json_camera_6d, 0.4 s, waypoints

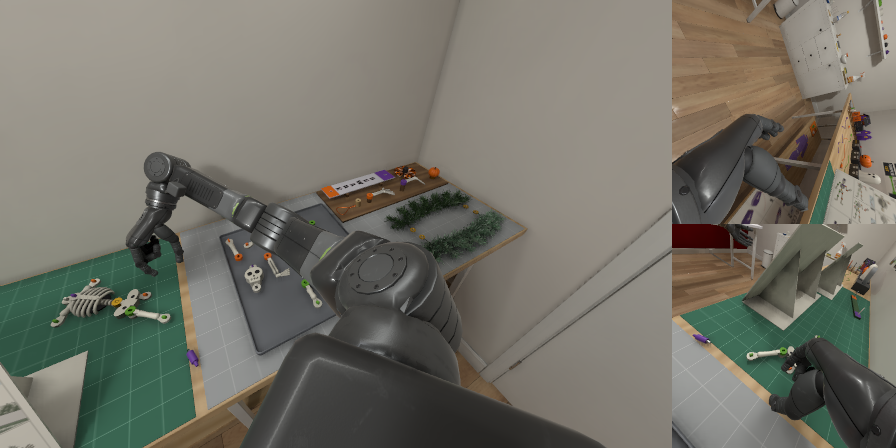R -405 96 588, 20 86 47, -70 46 -55, 25, tips 15 19 124, 15 75 126, 6 43 73, -9 39 65, -22 40 58. L -602 667 -90, -93 -21 29, 27 -94 21, 96, tips 15 12 123, 21 -106 124, 4 -106 125, -13 -107 122, -28 -104 102. Base. Head -69 41. Camera 555, 2 -75 -66
{"right": {"position": [-0.405, 0.096, 0.588], "rotation": [0.684, 0.220, -0.695, -0.701, 0.459, -0.545], "gripper": 0.025, "thumb": [0.015, 0.019, 0.124], "index": [0.015, 0.075, 0.126], "middle": [0.006, 0.043, 0.073], "ring": [-0.009, 0.039, 0.065], "little": [-0.022, 0.040, 0.058]}, "left": {"position": [-0.602, 0.667, -0.090], "rotation": [-0.227, -0.277, -0.934, 0.275, -0.938, 0.212], "gripper": 0.096, "thumb": [0.015, 0.012, 0.123], "index": [0.021, -0.106, 0.124], "middle": [0.004, -0.106, 0.125], "ring": [-0.013, -0.107, 0.122], "little": [-0.028, -0.104, 0.102]}, "base": [0.000, 0.000, 0.000], "head": [-1.208, 0.718]}

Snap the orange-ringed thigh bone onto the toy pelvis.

{"right": {"position": [-0.328, 0.057, 0.638], "rotation": [0.639, 0.202, -0.743, -0.737, 0.439, -0.514], "gripper": 0.025, "thumb": [0.015, 0.019, 0.124], "index": [0.015, 0.074, 0.126], "middle": [0.006, 0.043, 0.074], "ring": [-0.010, 0.040, 0.066], "little": [-0.021, 0.039, 0.059]}, "left": {"position": [-0.603, 0.668, -0.090], "rotation": [-0.228, -0.277, -0.933, 0.272, -0.939, 0.212], "gripper": 0.096, "thumb": [0.015, 0.012, 0.123], "index": [0.021, -0.106, 0.124], "middle": [0.004, -0.106, 0.125], "ring": [-0.013, -0.107, 0.122], "little": [-0.028, -0.104, 0.102]}, "base": [0.000, -0.001, 0.000], "head": [-1.207, 0.717]}
